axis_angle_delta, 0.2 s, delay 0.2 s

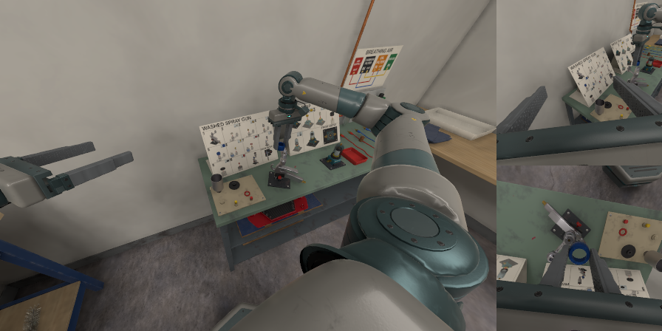R 521 -532 244, 0 1 -100, 23 97 1, 39. L 582 36 436, 50 -82 -28, -84 -53 6, 128. Camera 121 -51 688, 58 -44 -68, -60 -80 0

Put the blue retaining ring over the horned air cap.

right position: -1.4 -2.0 -1.6; rotation: -0.05 0.04 1.00 7.1; gripper: 2.9
left position: 0.1 0.0 0.0; rotation: -0.29 -0.54 0.79 0.1
